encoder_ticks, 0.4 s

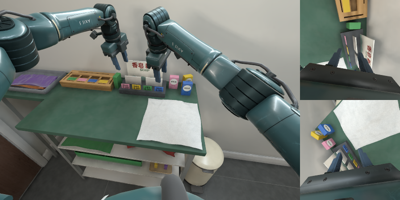R joints 85 -10 -60 45 -131 102 156, 600 33 182, 24 -10 -97, -91 32 -26, 50. L joints 103 21 -110 43 -71 75 87, 676 222 180, 23 -8 -97, 89 -38 24, 50. Torso joints 344. Base. Head 8 42. Camera 112 11 478, 74 10 -67, 14 -99 0
3015,1929,1361,2558,561,3213,3821,50,3223,2286,798,2537,1244,2903,3035,50,344,0,0,2048,2138,2525

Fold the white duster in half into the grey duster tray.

3016,1926,1361,2553,560,3212,3820,50,3222,2286,798,2534,1245,2903,3033,50,344,-6,-10,2042,2137,2525
